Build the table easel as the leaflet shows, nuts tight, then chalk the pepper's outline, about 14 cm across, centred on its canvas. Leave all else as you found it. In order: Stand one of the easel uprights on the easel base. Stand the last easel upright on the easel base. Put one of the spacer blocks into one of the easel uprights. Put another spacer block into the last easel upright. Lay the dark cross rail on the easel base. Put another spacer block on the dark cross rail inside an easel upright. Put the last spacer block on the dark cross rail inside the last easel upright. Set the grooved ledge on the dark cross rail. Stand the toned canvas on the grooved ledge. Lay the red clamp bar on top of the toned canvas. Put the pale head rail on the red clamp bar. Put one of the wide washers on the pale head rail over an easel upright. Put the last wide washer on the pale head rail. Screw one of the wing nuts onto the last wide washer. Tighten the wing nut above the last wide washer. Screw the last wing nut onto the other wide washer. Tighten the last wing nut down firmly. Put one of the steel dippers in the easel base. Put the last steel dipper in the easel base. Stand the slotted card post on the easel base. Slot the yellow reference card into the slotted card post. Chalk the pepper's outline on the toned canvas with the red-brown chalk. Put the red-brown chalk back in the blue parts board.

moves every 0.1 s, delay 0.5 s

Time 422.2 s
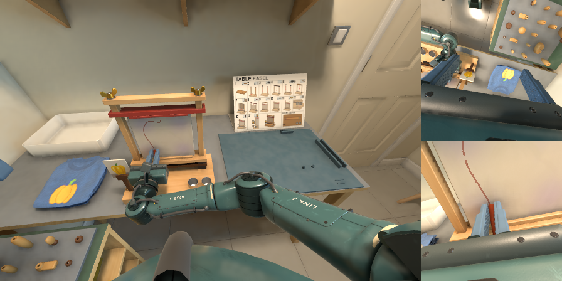C541 R448603355489498599599501511011e527584303 L415545282500600499402500482110e368523235

R505504502
R506504502
R507503502
R507502502
R507501503
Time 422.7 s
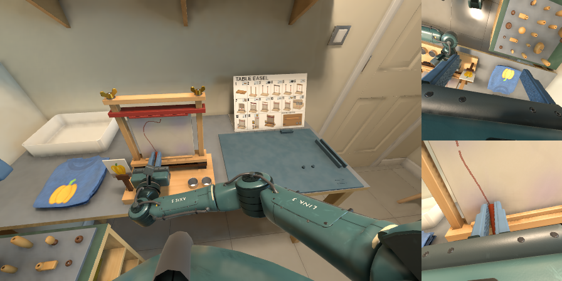C541 R449606355489498599599501511011e527584303 L415545282500600499402500482110e368523235

R507500503
R507499503
R507498503
R507498503
R507498503
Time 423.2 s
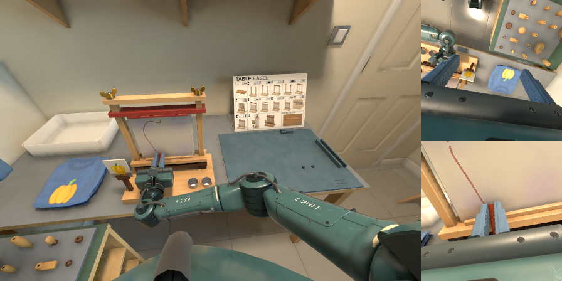C541 R452607355489499599599500511011e530585303 L415545282500600499402500482110e368523235

R507498503
R508498503
R508498503
R508498503
R506498503
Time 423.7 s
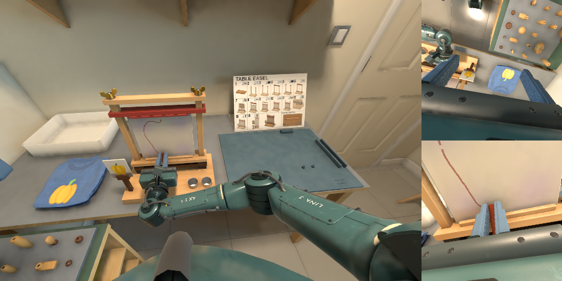C541 R455607355488499599599500512011e534586305 L415545282500600499402500482110e368523235

R506499502
hold
hold
hold
R503500502
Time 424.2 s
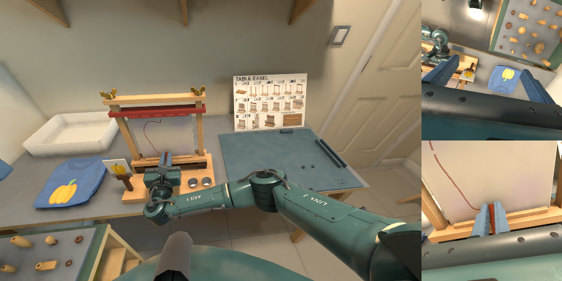C541 R458606356489499599599500511011e537585306 L415545282500600499402500482110e368523235

R506500503
R507500503
R507500503
R508500503
R508501503
R507501502
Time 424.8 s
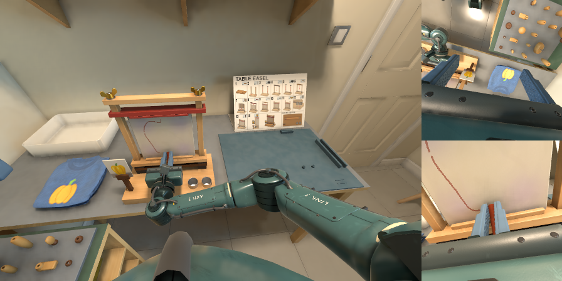C541 R459606356489499599599500511011e538585306 L415545282500600499402500482110e368523235

R507501502
R507501502
R508501503
R507500503
R507500503
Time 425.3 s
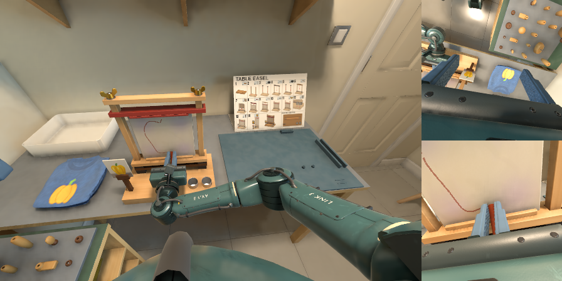C541 R463607356489499599599500511011e542586307 L415545282500600499402500482110e368523235

R507499503
R507498503
R507496503
R506495503
R506495502
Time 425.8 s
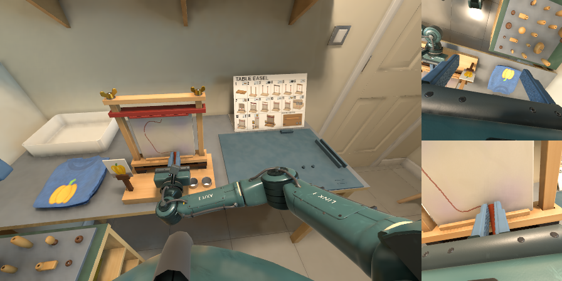C541 R466607357489499599599500511011e544586308 L415545282500600499402500482110e368523235

R505494502
R504493502
R503493503
R503493503
R503493502
